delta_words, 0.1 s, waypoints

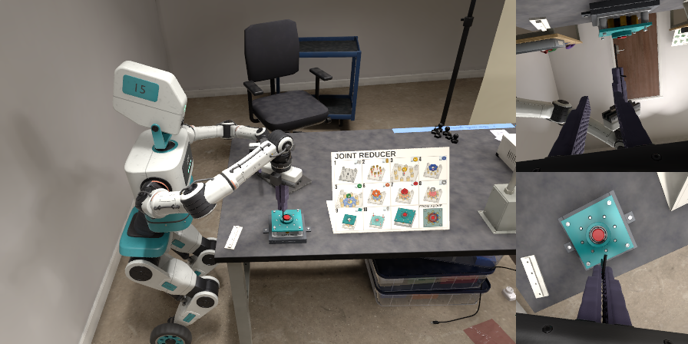R 35 830 967, 1 100 0, 82 0 -58, 3. L -19 828 1199, 3 0 -100, 100 0 3, 36. Base. Camera 990, -3 57 82, 100 6 0

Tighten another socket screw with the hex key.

R left 21 away 1 ccw 39 close 3 L near 1 tipaway 0 B500500500
